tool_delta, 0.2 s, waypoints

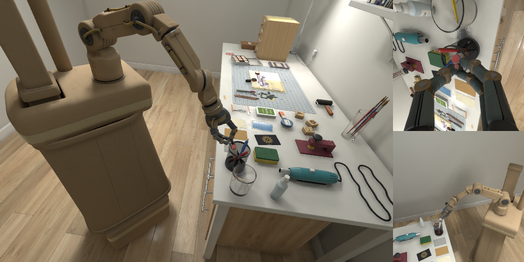R 137 442 467, 49 87 -9, -87 49 9, 0, tips 0 -9 122, 10 7 123, -10 3 122. Camera 609, 4 66 75, 100 -7 0

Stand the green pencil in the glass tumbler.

R537485412500500500500t500503498i500495498m500500500
